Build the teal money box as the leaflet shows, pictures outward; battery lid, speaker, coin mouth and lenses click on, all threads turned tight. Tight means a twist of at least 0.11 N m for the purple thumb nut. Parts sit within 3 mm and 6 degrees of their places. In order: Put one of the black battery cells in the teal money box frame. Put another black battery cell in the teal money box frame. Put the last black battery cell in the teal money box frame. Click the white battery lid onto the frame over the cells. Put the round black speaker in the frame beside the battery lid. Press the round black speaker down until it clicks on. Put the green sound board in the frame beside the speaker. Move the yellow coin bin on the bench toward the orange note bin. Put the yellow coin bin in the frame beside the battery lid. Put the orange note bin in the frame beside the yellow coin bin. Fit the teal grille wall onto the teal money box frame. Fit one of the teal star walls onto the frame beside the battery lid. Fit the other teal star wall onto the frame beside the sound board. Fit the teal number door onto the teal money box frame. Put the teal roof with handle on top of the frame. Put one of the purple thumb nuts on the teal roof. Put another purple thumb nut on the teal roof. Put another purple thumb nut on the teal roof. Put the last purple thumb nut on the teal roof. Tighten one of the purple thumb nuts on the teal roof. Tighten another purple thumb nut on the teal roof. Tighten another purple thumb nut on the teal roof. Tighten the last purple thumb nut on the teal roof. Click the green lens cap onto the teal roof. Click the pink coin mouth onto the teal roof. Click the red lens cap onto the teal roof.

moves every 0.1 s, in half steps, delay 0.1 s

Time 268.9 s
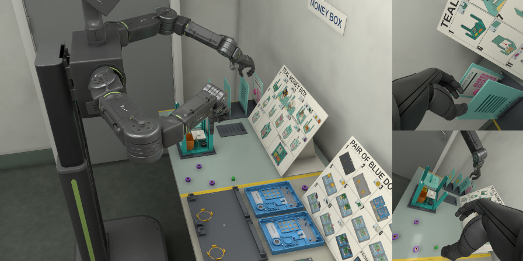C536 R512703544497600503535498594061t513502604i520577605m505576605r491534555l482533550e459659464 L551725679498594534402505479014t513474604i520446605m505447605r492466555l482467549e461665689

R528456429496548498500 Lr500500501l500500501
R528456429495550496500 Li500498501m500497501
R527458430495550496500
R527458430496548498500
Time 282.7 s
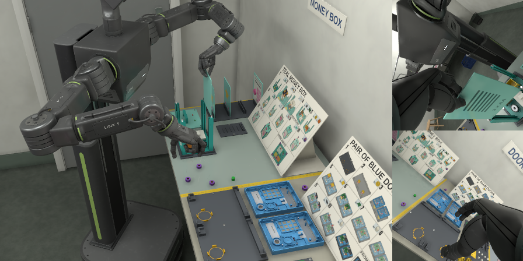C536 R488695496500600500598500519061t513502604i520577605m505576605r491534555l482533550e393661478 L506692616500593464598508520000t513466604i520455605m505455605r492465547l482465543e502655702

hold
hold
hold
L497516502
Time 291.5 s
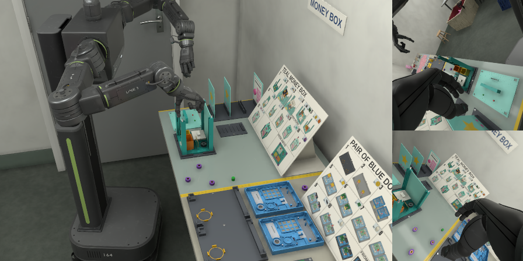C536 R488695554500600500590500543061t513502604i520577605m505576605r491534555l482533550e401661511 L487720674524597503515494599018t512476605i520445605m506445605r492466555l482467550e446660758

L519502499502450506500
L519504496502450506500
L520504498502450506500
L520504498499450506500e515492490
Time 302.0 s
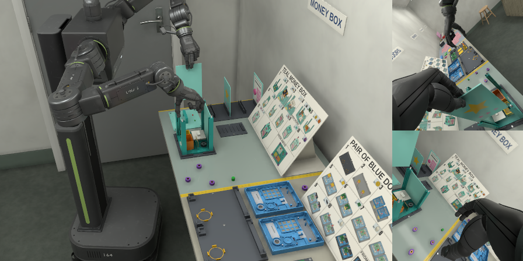C536 R488695554500600500590500543061t513502604i520577605m505576605r491534555l482533550e401661511 L488689629507600497465506594000t512467605i520458605m506455606r491464547l482465543e466625723

L498518504
L497518502
L497516502
L497512502
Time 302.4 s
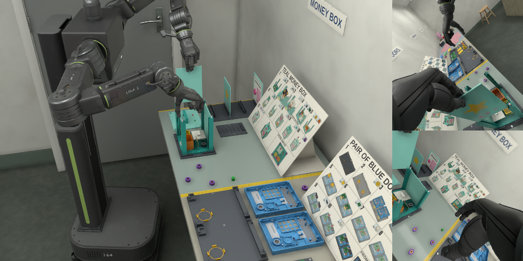C536 R488695554500600500590500543061t513502604i520577605m505576605r491534555l482533550e401661511 L488692629507600496465506594000t512467605i520458606m506455606r491464547l482465543e467627723

hold
hold
hold
hold
L498514501
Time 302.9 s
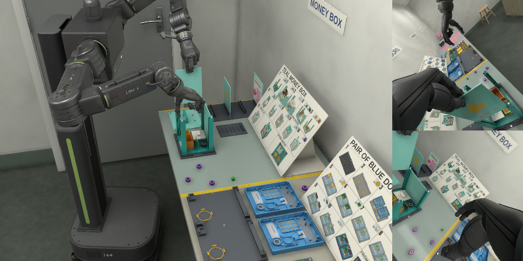C536 R488695554500600500590500543061t513502604i520577605m505576605r491534555l482533550e401661511 L487693629507600496465506594000t512467605i520458606m506455606r491464547l482465543e467627723

L500532503498500501500
L498550504
L498560504e519530492
L497570502
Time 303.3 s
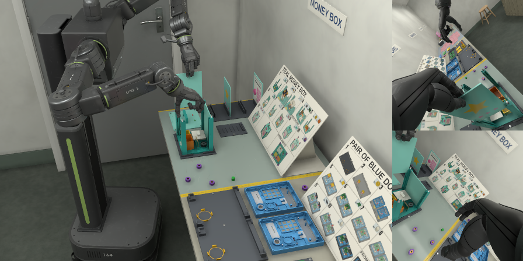C536 R488695554500600500590500543061t513502604i520577605m505576605r491534555l482533550e401661511 L488700629506600496465506594000t512467605i520457606m506455606r491464547l482465543e469631722

L497580502
L497586502
L497590502
L498590501
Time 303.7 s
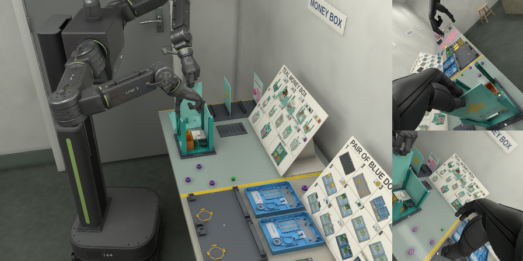C536 R488695554500600500590500543061t513502604i520577605m505576605r491534555l482533550e401661511 L488714629506600496465506594000t512467605i520457606m506455606r491464547l482465543e474641721

L498588501e521574495
L497574502e515564497
L497558502e510550493
L497544502e507538495
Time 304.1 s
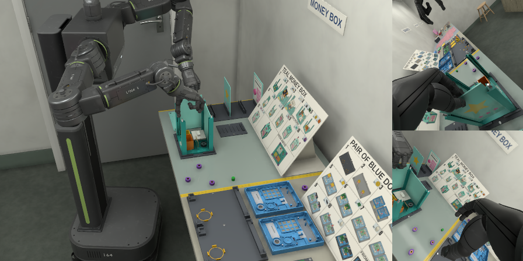C536 R488695554500600500590500543061t513502604i520577605m505576605r491534555l482533550e401661511 L488727629506600496465506594000t512467605i520457606m506455606r491464547l482465543e476652720

L497534502t504483493i499504498m499507496
hold
L498510504500498500500
hold
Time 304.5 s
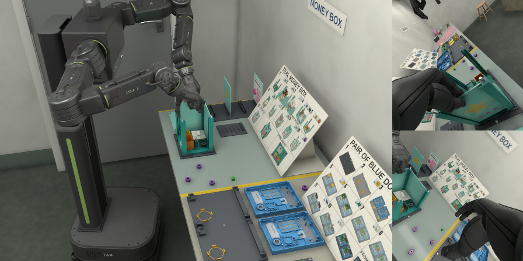C536 R488695554500600500590500543061t513502604i520577605m505576605r491534555l482533550e401661511 L488732629506600496465506594000t512467605i520457606m505455605r491464547l482465543e477656720

hold
hold
R507504527t500507500i500495500m500495500 Lt502491497i499502499m500504498
R515510553500502500500t500512500i500489500m500489500 L497496502t500501500i500499500m500501500
R525520585500504497500t500513500i500488500m500488500 L498488501m500499500
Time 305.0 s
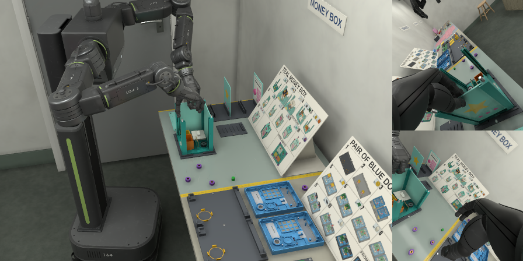C536 R489695555500600500590500543056t513505604i520574605m505574605r491534555l482533550e404661511 L488732629506600496465506593000t512467605i520457606m505455606r491464547l482465543e477656720

R530524606500506497500t500512500i500488500m500488500 L497476502t500501500i500498501m500498500
R535528620502506496500t500510500i500488500m500488500 L498470504t500501500i500497501m500497500
R535528624502506496500t500509500i500495500m500495500 L499468506t501502500i500496501m500497500
R537528626502506496500t500502500i500494500m500495500e616482536 L502458513500502500500t501507500i500487500m500492500r500502502l500500502
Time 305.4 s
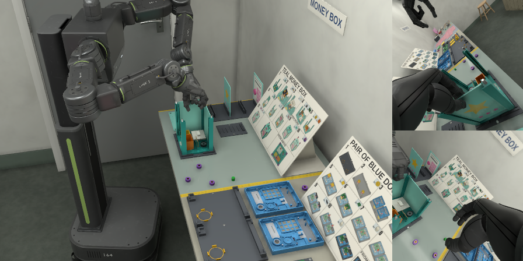C536 R495700572501600501592499540027t513519604i520559606m505559606r491534555l482533550e419658514 L488729629506600496465506593003t512469605i520455606m505452606r491464547l482465543e476653720

R537530626502508496500t500503500 L509446528500504500500t501505499i500490499m500495499r500501503l500501503
R537528626m500497499l501500499 L523442557501508502500i500493499r500502506l500502505
R537528626502506496500t501507498i499495499m500495498r500500498l501500498 L537446589501510502500i500498499e452424558
R536528628502506496500t500501500i500499500m500499500r501500500l501500500 L547450609501510502500r500500503l500500503e444458583
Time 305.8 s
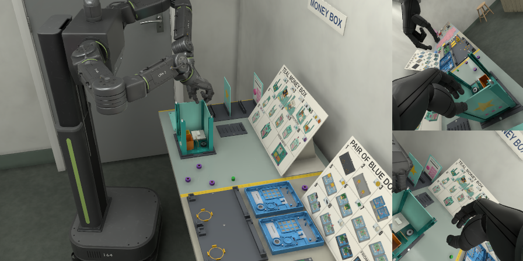C536 R501705592502600501593497537020t513523604i520555606m505555605r491534555l482533550e439656522 L490721635506600497467505594015t513474604i520446606m505447605r492466551l482467547e472642726

R538530627501508494500i500501500r500500501 L551452618501510502500r500500502l501500501e440512603
R538530627501508494500m500502501r500500501l500500501 L548452620501510502500i500501500r500500502l501500501
R539530626 L543454624l501500501
R538530625502506496500 L534452625502500503500l500500501
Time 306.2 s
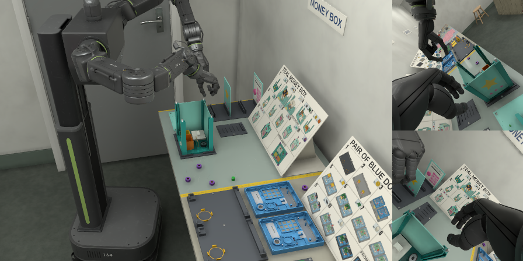C536 R508710613504600502594495533019t513524604i520555605m505555605r492534556l482533550e457657538 L499713654505600497472504596015t513475604i520447606m505447605r492466554l482467549e461644743

R537530623502508496500e581522616 L527452625502492503500r500500501l500500501
R537530623502508496500e571520619 L515452626502482503500
R537528623501508494500 L508452626502472503500
R537530623 L498456623502462503500
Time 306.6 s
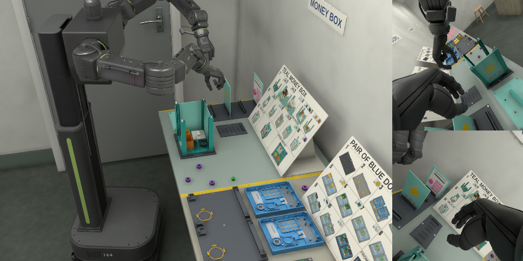C536 R515715634506600502595494529019t513523604i520555605m505555605r492534555l482533550e470660557 L504705675503600497467504594015t513475604i520447606m505447605r492466555l482467550e447648756

R537530623499506496500 L491458616502456503500
R539528622502506496500e531530632 L484462606502454503500
R538528620502508496500e522524636 L480464597502452503500
R537528616502508496500 L478466594503452505500
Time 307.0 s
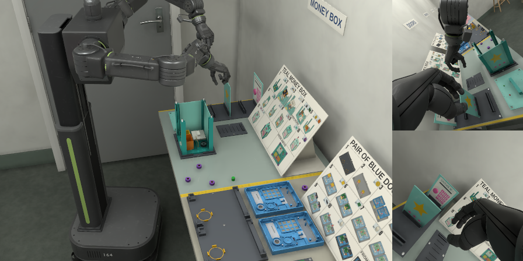C536 R522720655507600502596492526019t513523604i520555605m505555605r492534555l482533550e476665578 L502698694502600498445503584015t513475604i520447606m505447605r492466556l482467550e432652765

R535526610501508494500e501538631 L476466592503450505500
R530522591e491550606 L478468591502450503500
R522516570e487550582 L477472586502452503500
R513510540500502497500 L482494569503462500500
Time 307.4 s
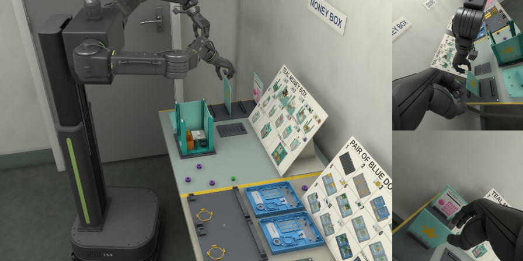C536 R528725673509600502597491522019t513523604i520555605m505555605r492534555l482533550e475672597 L499693710501600499424501565015t513475604i520447606m505447605r492466556l482467550e420658769

L486514546503474500500
L492520523503484500500
hold
hold
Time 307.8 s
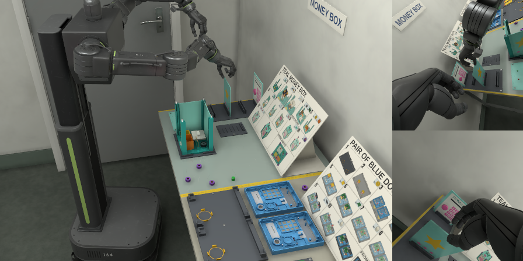C536 R529726677510599502597490522019t513523604i520555605m505555605r492534555l482533550e475674600 L497694718500600500415500553015t513475604i520447606m505447605r492466556l482467550e415662770

hold
hold
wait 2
R498498494 L498498497
L498498494
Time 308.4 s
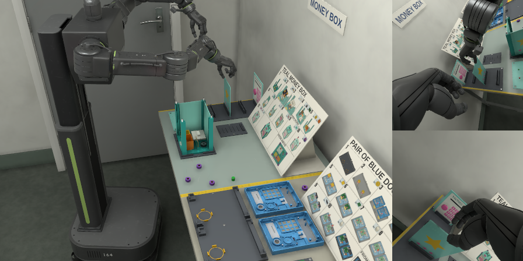C536 R529726677510599502597490522019t513523604i520555605m505555605r492534555l482533550e475674600 L497694718500600500415500552015t513475604i520447606m505447605r492466556l482467550e415662770

R498498494
hold
hold
hold
R499512496e497518502
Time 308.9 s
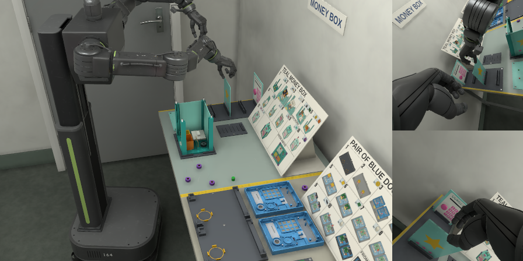C536 R529726676510599502597490522019t513523604i520555605m505555605r492534555l482533550e475674599 L497694718500600500415500552015t513475604i520447606m505447605r492466556l482467550e415662770

R501526492e493536500
R503534490e492542503
R503534493e492532503
R501532494
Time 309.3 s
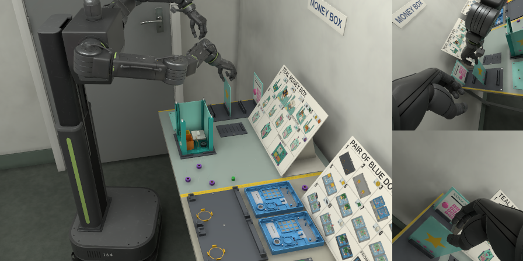C536 R530731675510599502597490522019t513523604i520555605m505555605r492534555l482533550e474679599 L497694718500600500415500552015t513475604i520447606m505447605r492466556l482467550e415662770

R498526497
R498516497
R498508497
hold
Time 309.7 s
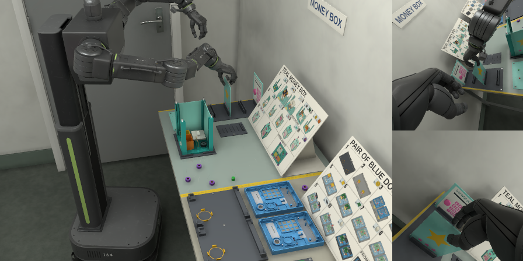C536 R530734675510599502597490522019t513523604i520555605m505555605r492534555l482533550e473681599 L497694718500600500415500552015t513475604i520447606m505447605r492466556l482467550e415662770

hold
Rt500503500i500497500m500497500
R497498500t500505500i500495500m500495500
Rt500505500i500495500m500495500
Rt500505500i500494500m500495500
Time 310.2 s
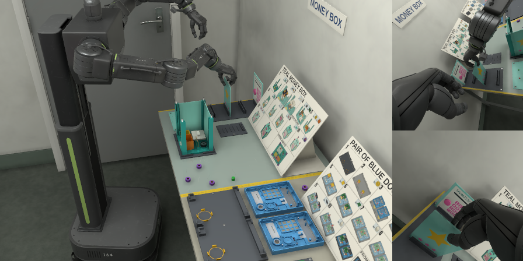C536 R530734675510599502597490522013t513526604i520552606m505552605r492534555l482533550e473681600 L497694718500600500415500552015t513475604i520447606m505447605r492466556l482467550e415662770

Rt500504500i500494500m500495500
Rt500504500i500494500m500495500
Rt500504500i500494500m500495500
Rt500505500i500495500m500495500
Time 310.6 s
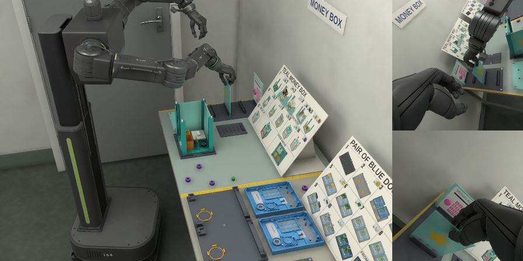C536 R530734675510599502597490522002t513531605i520546606m505546606r492534555l482533550e473681600 L497694718500600500415500552015t513475604i520447606m505447605r492466556l482467550e415662770

Rt500501499i500498499m500499499
Rt500507497i499496498m500498498r500500499l500500499
Rt501512495i498495497m500496497r500500497l500500498
Rt502516494i498495497m499495497l501500498
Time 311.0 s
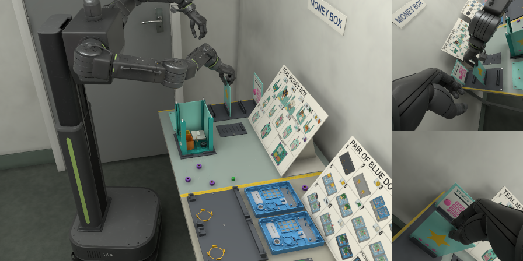C536 R530734675510599502597490522000t513531604i520542606m505544604r492534554l482533549e473681600 L497694718500600500415500552015t513475604i520447606m505447605r492466556l482467550e415662770

Ri499496498l501500498
Ri499495498m499495498r500500498l501501498
Rr500500498
Rr500500498l500500498
hold
Rr500500498l500500498
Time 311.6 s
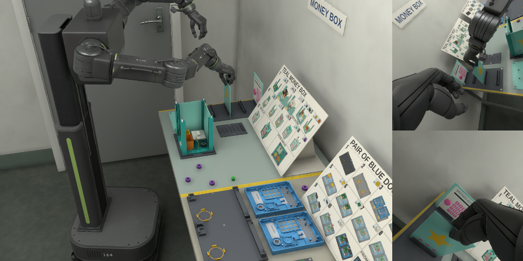C536 R530734675510599502597490521000t513532604i519542605m505543604r492534550l482533545e473681600 L497694718500600500415500552015t513475604i520447606m505447605r492466556l482467550e415662770

hold
R498488497
R498470497t501515495r500501498l500501498
R498446497
R496426498
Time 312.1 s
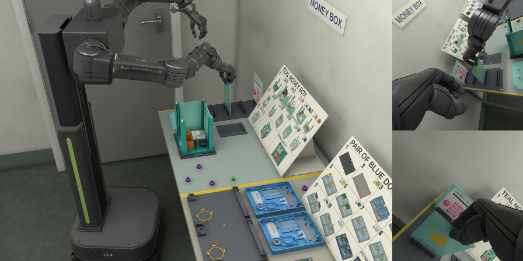C536 R530731675510599502597490521000t512532605i519542605m505543605r492534548l482534543e474680599 L497694718500600500415500552015t513475604i520447606m505447605r492466556l482467550e415662770

R494406492501498502500e510452483
R488390476501494502500r500501499l500501500e513444466
R478386452500488500500e513424432
R466392426500480500500e509424401
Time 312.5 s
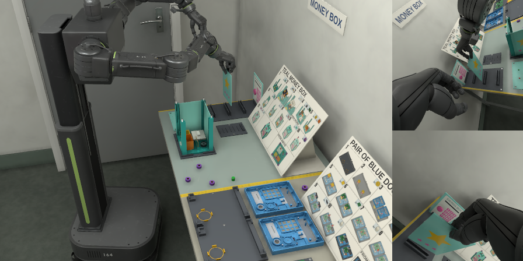C536 R529714672510599503597490524000t512532605i519542605m505543605r492535547l482535543e476671593 L497694718500600500415500552015t513475604i520447606m505447605r492466556l482467550e415662770

R457406403498474501500e501432380
R450416391500470503500e488448367
R447424386500466503500e475458363
R447428383500462503500
